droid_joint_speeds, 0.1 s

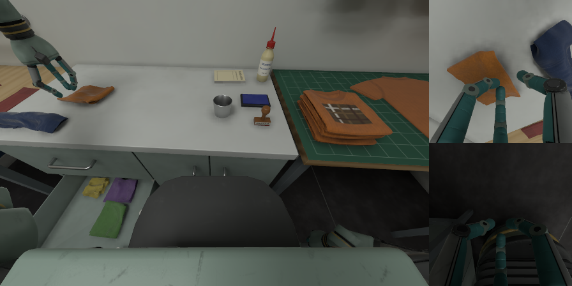R joints -17 73 -51 114 -164 52 73, 132 -419 -21, 0 0 -100, -87 50 0, 24, tips 0 -20 147, 18 10 146, -17 10 147. L joints 109 44 -95 35 -137 133 110, 571 520 486, 1 -2 -100, -98 20 -1, 25, tips 0 41 147, 8 -5 147, -9 -5 147. Torso joints 135. Base. Head 0 52. Camera 99 0 763, 62 0 -79, 0 -100 0

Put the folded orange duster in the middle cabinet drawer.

[0.00, 0.00, 0.00, 0.00, 0.00, 0.00, 0.00, 0.83, 0.000, 0.000, 0.000, 0.000, 0.000, 0.000, 0.000, 0.000, 0.000, -0.03, -0.11, -0.01, -0.23, 0.00, -0.03, -0.05, 0.83, 0.000, 0.000, 0.000, 0.000, 0.000, 0.000, 0.000, 0.000, 0.000, 0.000, 0.000, 0.000, 0.00, 0.00, 0.00]
